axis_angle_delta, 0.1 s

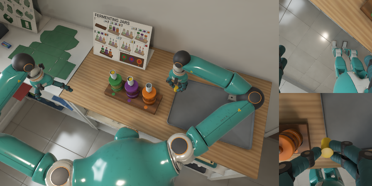R 355 -319 230, 0 -1 -100, -58 -81 1, 12, tips 0 -15 145, 12 14 146, -12 15 147. L 397 272 340, 0 0 -100, 0 -100 0, 126, tips 0 75 145, 12 -74 147, -12 -74 147. Base. Camera -80 -97 1088, 46 -3 -89, -19 -98 -7

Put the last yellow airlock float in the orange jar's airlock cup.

right position: 2.0 5.0 1.7; rotation: 0.00 0.00 1.00 7.3; gripper: 0.0; thumb: 0.0 0.6 -0.3; index: 0.0 -0.3 -0.1; middle: 0.0 -0.7 -0.2
left position: 0.0 0.0 0.1; rotation: -0.76 -0.64 0.13 0.1
base: 0.0 0.0 0.0
